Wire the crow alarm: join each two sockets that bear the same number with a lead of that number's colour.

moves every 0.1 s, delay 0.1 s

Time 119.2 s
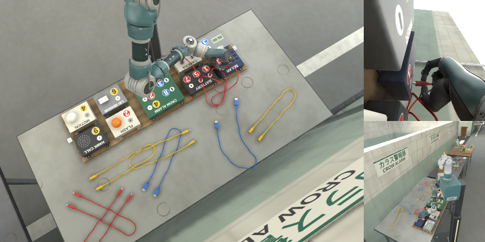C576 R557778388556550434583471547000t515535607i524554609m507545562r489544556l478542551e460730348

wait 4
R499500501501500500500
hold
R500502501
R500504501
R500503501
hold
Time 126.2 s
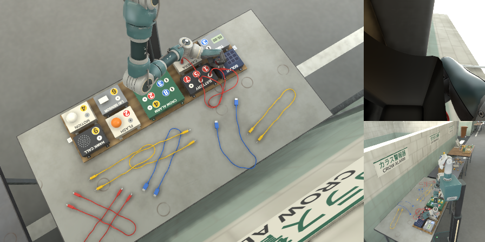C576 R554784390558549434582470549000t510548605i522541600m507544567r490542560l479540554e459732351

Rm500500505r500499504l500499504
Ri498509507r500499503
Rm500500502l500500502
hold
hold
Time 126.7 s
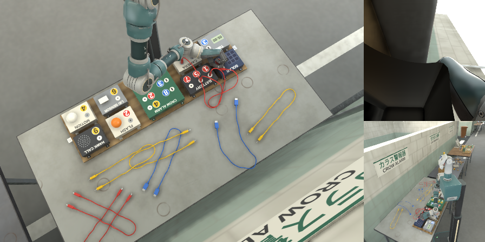C576 R554784391558548434582470549000t510547605i521542601m506543573r490540565l479539559e459732351

Rm500500501
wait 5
Rt507495502
hold
Ri499509507
hold
hold
hold
Ri500506504
Ri500506504
Rt506495502
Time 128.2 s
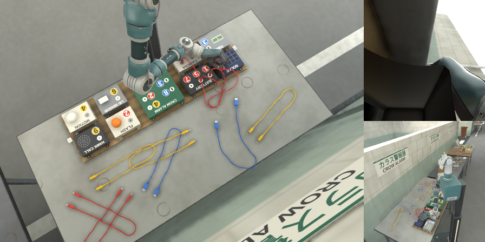C576 R554784391558548434582470549000t510547605i521546604m506543574r490540566l479539559e459732351

Ri500506504
Rt506494502
Ri500506504
Rt505495502i501507504
hold
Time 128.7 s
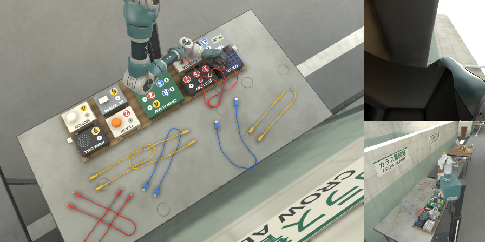C576 R554784391558548434582470549000t511545604i521547604m506543574r490540566l479539559e459732351

Rt504496501i501506504m500500499
Rt505500499i502502502m500500497r500500497l500500497
Rt504496501i501505504l501500497
Rm500500497r500500497
Ri501506504m500500497r500500497l500500498
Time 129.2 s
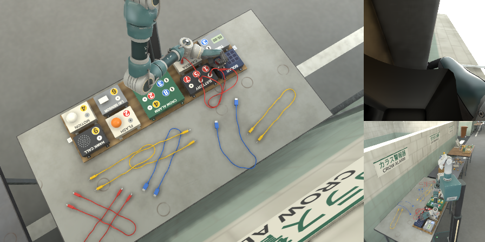C576 R554784390558548434582469549000t511546603i521547603m506543571r490540563l479539557e459732351

R500495499i502506504m500500497r500501498
R500484500t503496501l500501498e499495491
R501484500t502497501r500501499
Rt502502499i500498499
Rt503512493i500489493
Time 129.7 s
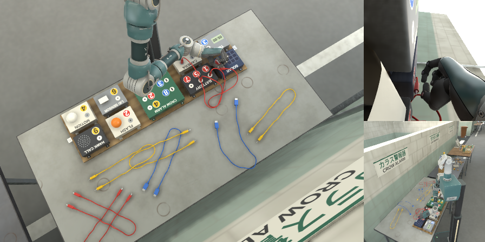C576 R554780390558548434582470549000t514541604i523553607m506543568r490541560l479540555e459731349

Rt505521485i502482486m500501499r500501499
Rt505520485i504481485m500500497r500501497l500501498
Rt506516489i506485489m500500497
Rt505512492i505488492m500500497l500501498
Rt504508495i503492494m500500497r499501497l500501498
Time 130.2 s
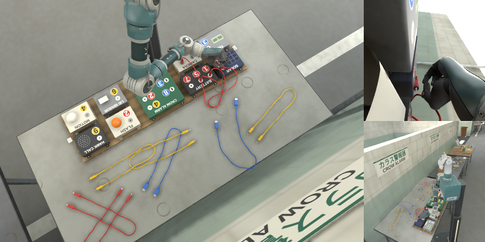C576 R554780390558548434582470549000t513543604i519551607m507544565r490542558l478541553e459731349

Rt503503498i503497498m500500497
Rt503499500i503501500m500500497l500501498
Rm500501499r500501500l500500499
Rt501499500m500501502r500500502l501499502
Rm500500504r500499503l501498503
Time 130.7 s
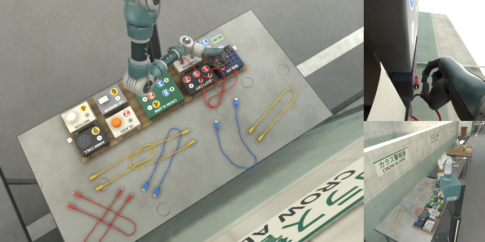C576 R554780390558548434582470549000t515542604i522553607m507544562r490543556l478542550e459731349

Rt501507496i501494496m500499505r500499504l501498504
Rt503515489i502486489r500499502l500499502
Rt505520484i503482485m500501500r500500499l500500499
Rt504514489i501489492m500500497r500501497
Rt506508495i504493496m500500497
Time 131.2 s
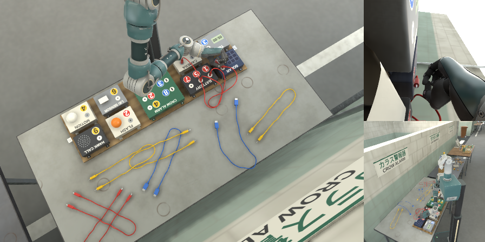C576 R554780390558548434582470549000t511547601i521545601m507544566r490542559l478541553e459731349

R500496501503499502500t505504497i502498499m500500499r500500499
R500489500508498506500t502493502i502510504m500499503r500499502l501500502
R501486499513496511500t502482505i501522506m500499507r500498507l501499504
R501488499517495515500t501478505i500525506m500500505r500499505l501499507
R501490500520493517500t503482505i500517504m500500506l500499505
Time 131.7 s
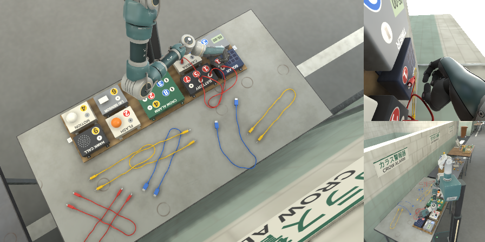C576 R554776390554563444583473549000t513536604i521559606m507543569r490541561l479540555e458727344

R501491500520492518500t503491501i498506501m500501505r500500502l500499503e511472467
R501491500520491519500t504498501i498500500r500500502e516468465
R500491500520490519500t504501500i499498500r500500502e519465466
R500491500519490519500t502502500i499498500r500500502
R500491499517489519500t500502500i499498500
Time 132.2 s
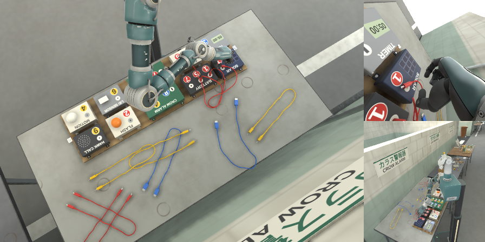C576 R554773391533592480582483555017t517525607i519569608m507544575r490541565l479539559e465713328

R501491500516488518500
R501492500514489516500t499502500i499499500
R501493499512489515500
R501496499510489513500i499499500e535462488
R501501499508490512500e536466493
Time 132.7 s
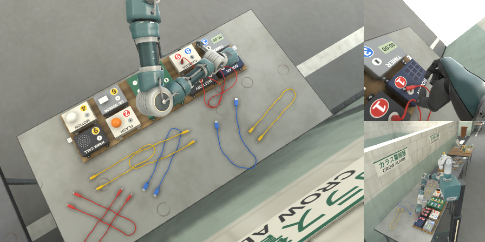C576 R554768391505600508572490568013t517527607i518567608m507544575r490541566l479539559e479694317

R501505498506490511500t501501500i500499499e529479498
R501507498506489512500e519497503
R500509500506485514500e516514509
R499510502507480516500
R500511504507477515500
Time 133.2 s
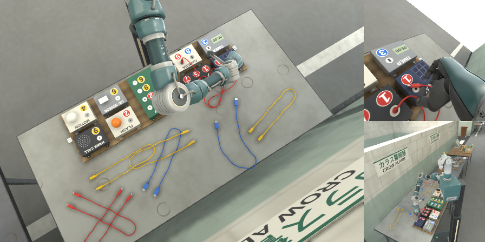C576 R553772390479596517556497583012t518528607i518566607m507544575r490541566l479539559e493687317

R501512503505475514500
R500512503503474512500
R499511503501475509500
R498513502500477506500e533509524
R498513501499481504500
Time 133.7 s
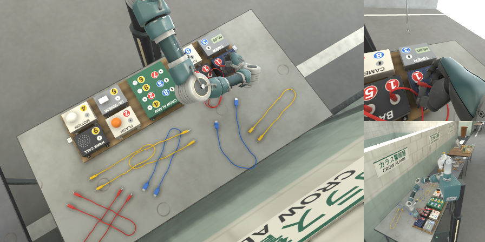C576 R553778391453588508514499599012t518528607i518566607m507544575r490541566l479539559e511697329

R500507501499490502500
hold
hold
R499499501500500500500
hold
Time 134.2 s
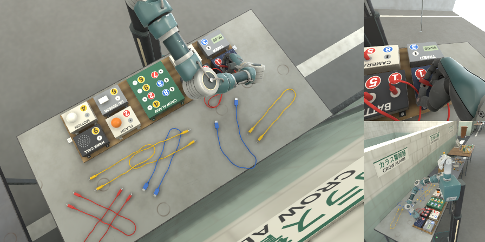C576 R552781390450587501501500600012t518528607i518566607m507544575r490541566l479539559e518698334

R500500502500501500500
R500499503500503500500
R501498505500506500500
R501497506500507500500
R501497506500507500500
R502497505499507500500
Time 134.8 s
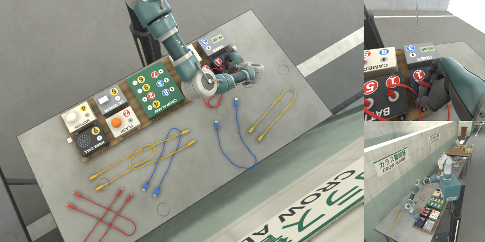C576 R553780392450586505508500600012t518528607i518566607m507544575r490541566l479539559e516699333

R501499504499506500500
R500502503
R499505502
R500505501
R500505501
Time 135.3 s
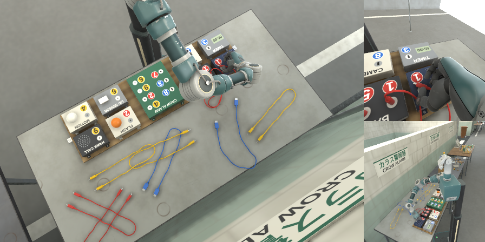C576 R553781393450586508516500599012t518528607i518566607m507544575r490541566l479539559e515699332

R499504501
R499504501
R499505501
R499505502
R500504502
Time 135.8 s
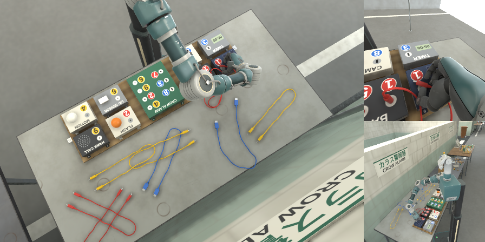C576 R553783393450586508516500599012t518528607i518566607m507544575r490541566l479539559e515701334

R500504501
R500504501
R499504501
R499504501
R499504501t499500500
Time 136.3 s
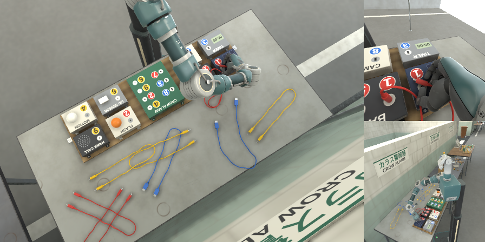C576 R553786393450586508516500599012t518528607i518566607m507544575r490541566l479539559e515702335

R499500501
R499499501i499500501
hold
hold
hold
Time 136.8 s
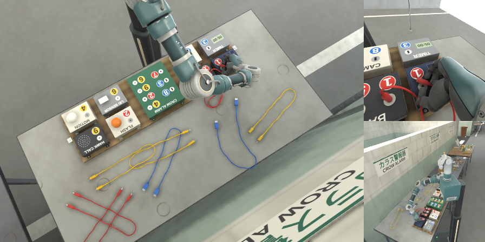C576 R553786393450586508516500599012t518528607i517566608m507544575r490541566l479539559e515702335

hold
hold
R500500502500501500500
R500499503500502500500
R500498504501502500500
R499498505501502500500
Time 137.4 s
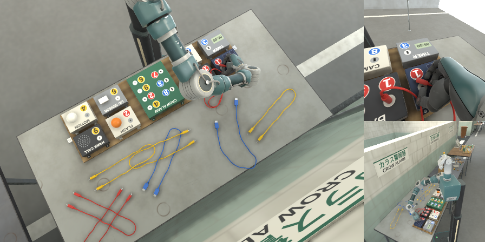C576 R553786394451586509518500598012t517528607i517566608m507544575r490541566l479539559e514702334

R499499504
R499500502
R500502501
R500503501
R500503502
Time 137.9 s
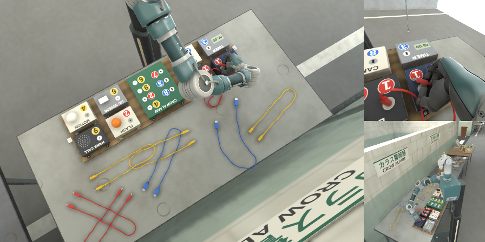C576 R553786395451586510519499598012t517528607i517566608m507544575r490541566l479539559e514703334

R499504501
R499499501t499500499
R499499501
hold
Rt499500500
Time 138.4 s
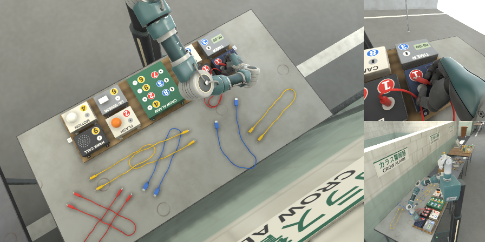C576 R553786395451586510519499598012t517528606i517566608m507544575r490541566l479539559e514703334

hold
Rt499500501
hold
R500500503
R500500505
R500500506t500505500i501495500
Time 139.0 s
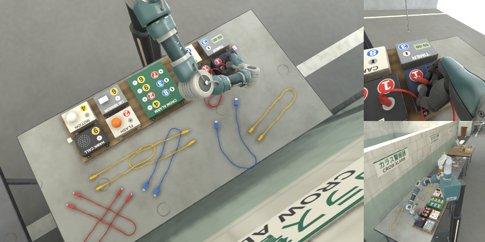C576 R553786395451586510519499598012t517528607i517566608m507544575r490541566l479539559e514703335

hold
Ri501495500
Ri500495500
Ri500495500
R500500502t500502500i500495500
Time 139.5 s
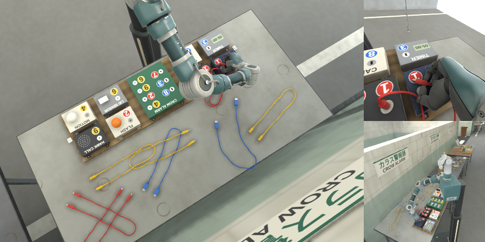C576 R554786396451586510519499598005t518532607i518560608m507544575r490541566l479539559e514703335

Rt500503500i501494500
Ri500499499
Rt500507496i501493496m500500498r500500499
Rt501514493i503487492m500500497r500500497l501501498
Rt502518489i504483489
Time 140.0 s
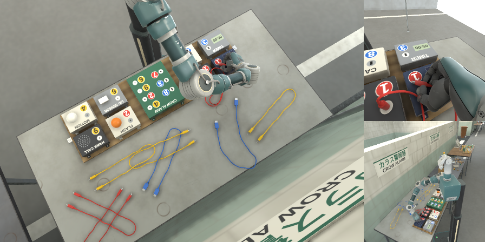C576 R554786396451586510519499598002t518534607i519556608m507544574r490541566l479539559e514703335

Rm500500497r500500497l501501497
Rm500500497r500500497
Rm500500497l500500498
R499498501i504483489m500500497r500500497l500500498
R499496501
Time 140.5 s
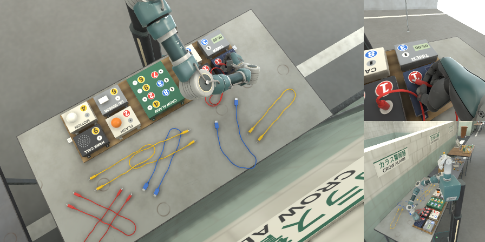C576 R554786396451586510519499598000t518535606i519555608m507544569r490541561l479540556e514703335

R500491501m500500497r500501497l500501498
R500484501
R500476501498502496500m500500497r500501498l500501498
R499470501497506489500
R499466501495509483500m500500497r499501498l500501498e474472470
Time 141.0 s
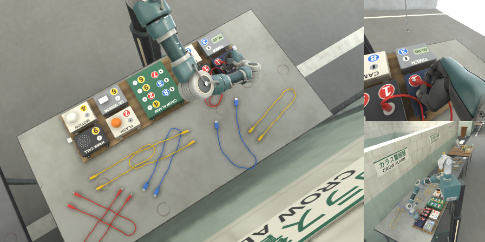C576 R554780396453587510520500598000t518535607i519555608m507544566r490541558l479541553e513700332

R498465500494511480500e471469471
R498466501492512478500e471469475
R499466501491513478500
R498467502491512479500
R498468502490511480500
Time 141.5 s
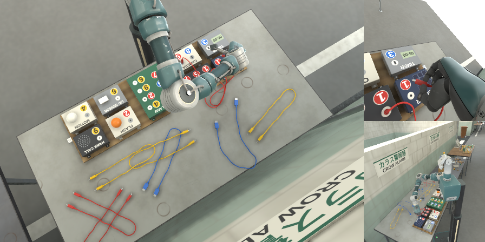C576 R555762395489599504540501592000t518535607i519555608m507544563r490542556l478542551e498684317

R497470501489511480500
R497472498488512480500
R497485496486513480500
R498508496485513481500e479540510
R499526498484512481500e482552519
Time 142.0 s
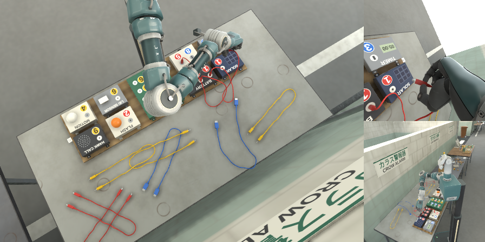C576 R554748393524595482559500581000t518535607i519555608m507544563r490542556l478542551e486684314

R499533499483512482500e487551523
R499534500482512483500e493547526
R499535501481512484500
R498534502480512484500
R498533503480512486500
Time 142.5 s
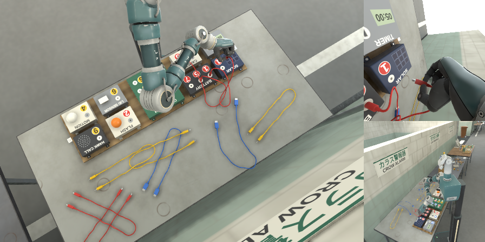C576 R555762390544574449576500565000t518535607i519555608m507544563r490542556l478542551e480710326

R498530503483510489500
R499525502488507492500
R499518501493503496500e504511513
R499509501497501499500
R500502501
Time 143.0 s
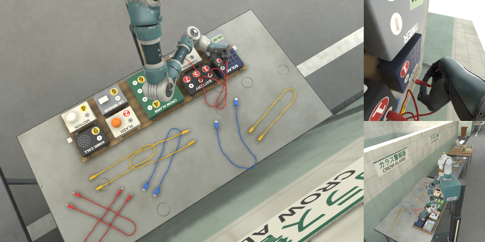C576 R555775390545550426585499552000t518535607i519555608m507544563r490542556l478542551e480725340

hold
hold
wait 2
R501503500498500499500
R502505499497500497500
hold
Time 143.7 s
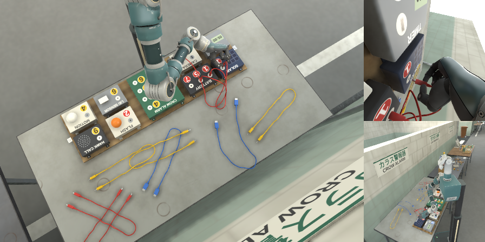C576 R555776390545549425586500552000t518535607i519555608m507544563r490542556l478542551e481726341

R500501501
hold
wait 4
R500500501499500500500
R500501501
R500503501
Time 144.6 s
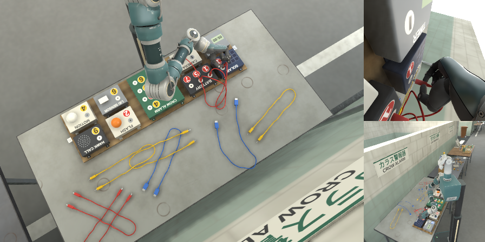C576 R556777389546546424585499552000t518535607i519555608m507544563r490542556l478542551e481726341

R500504502
R500503502
hold
hold
R498501502
R497502502t501515491i503485490m500501500r500501500
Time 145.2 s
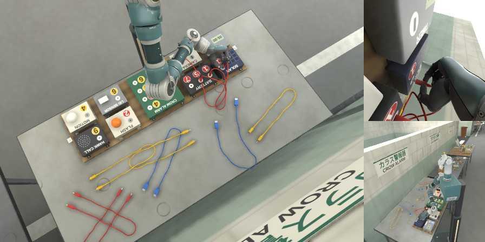C576 R556778389546546424585499552000t518535607i519555608m507544563r490542556l478542551e481726342

R496502503501500500500t501514492i503486491
R495502503i503487492
Rt502513493
hold
Ri503487492
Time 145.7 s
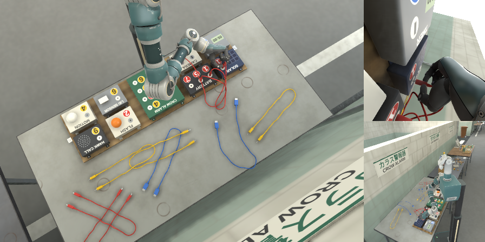C576 R555779390547547425585498552000t517535606i519555608m507545563r490543556l478542551e480727342

Rt501512493
Rt501515492i503485491
R498502501501500501500t503522486i505479484m500500501
R499502500502500502500t503525483i506476481
R499502500503500502500t504525482i506476480
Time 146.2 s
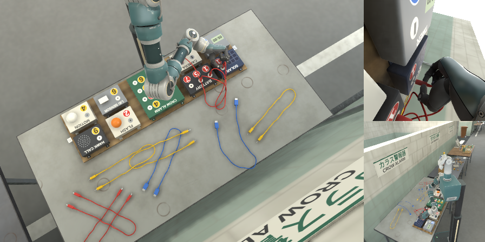C576 R555779390546547425585498552000t517535607i519555609m507545563r490543556l478542551e480727342

R499503500502500502500
R498505500m500500499
R498507500
R497508501
R497509501
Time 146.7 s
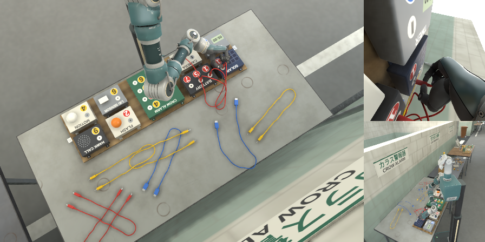C576 R555779390546550426585498552000t517535606i519555609m507545563r490543556l478542551e480726341

R497510500
R496511500
R497510500500500501500
R497511500
hold
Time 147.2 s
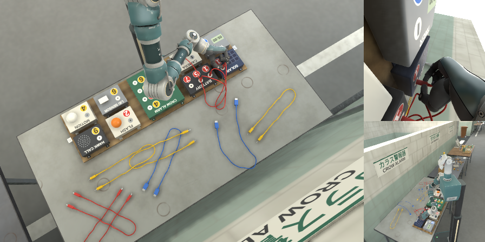C576 R555781390546550427585498552000t516536606i518556609m507545563r490543556l478542551e480727342

R497510500
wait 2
R497507500
R497504500
R497501500
R497499500t504519488i504480486
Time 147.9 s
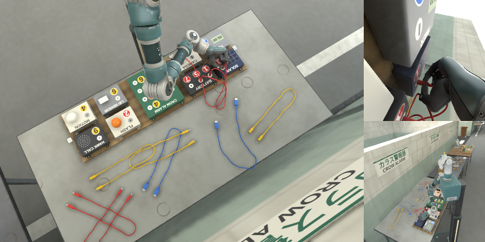C576 R555781390546551427585498552000t515536606i518556609m507545563r490543556l478542551e479727342

Rt501507496i502492496
Rt499500500i500501500
Rt499499500
Rt499498500i499501500
Rt499497500i499501499
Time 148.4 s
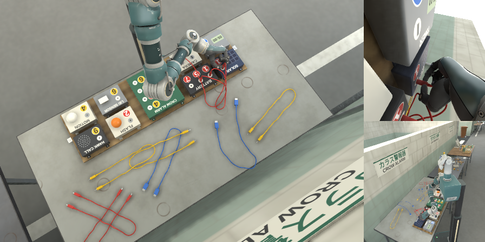C576 R554781390545551427585499552002t516535606i519558610m507545563r490543556l478542551e479726342

Rt500494500i499506499m500499502r500499501l500499501
Rt501495500i499507498m500499506r500500503l500500503
Rt502498500m500498507r500499504l500499503
Ri500501499m499499507r500497504l501498506
R499498503t501497500i500503500m499500506r500498506
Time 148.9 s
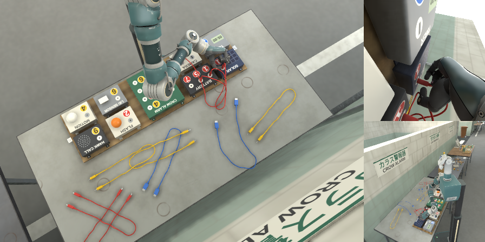C576 R554781389545551427586499552010t516529606i517565608m507544568r490542559l478541553e479726342

R495493511t500496500l500500503e502501502
R490486518501500500500t500496500l500500502e502502504
R493476513505500503500i500502500m500500501r500500502
R498469504511501507500m500500501
R503468494517502510500l501500501
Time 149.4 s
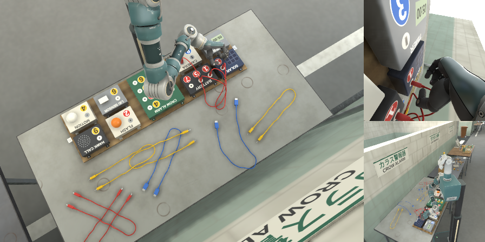C576 R551775394544554428585499552015t517525606i517568608m506543573r490540565l478539559e479726342

R505471490521502512500r500500501
R506474486523503513500
R507476484523504514500e499465469
R508479479524505513500e496460469
R510483475524505512500
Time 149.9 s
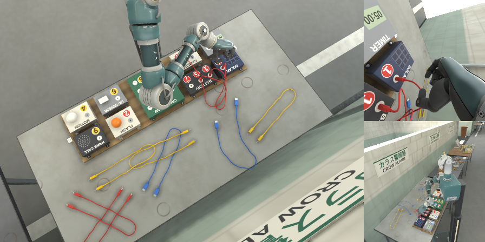C576 R553762389526584453588500548016t517525606i517569608m506543574r490540566l479539559e478713328

R511488470524506512500
R512493467524507512500
R512500465525509511500
R513506464524511509500
R513514463524512508500
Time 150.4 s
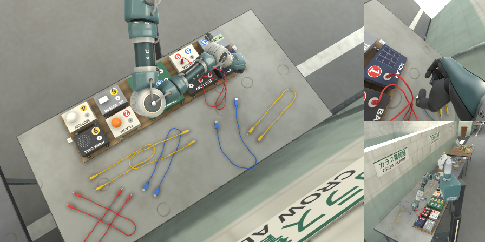C576 R559757374502600493593501537016t517525606i517569608m506543574r490540566l479539560e473693316

R513521463523514506500
R512529464521517504500
R509537468519519503500
R507543475517520502500
R505545482514521500500
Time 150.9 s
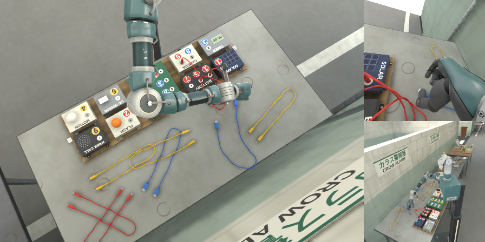C576 R566770355496594534599501511016t517525606i517569608m506543574r490540566l479539560e471692315

R502542489509520499500
R500537494506517499500e502519510
R500528499503512499500
R499520501501507500500
R499511502500503500500
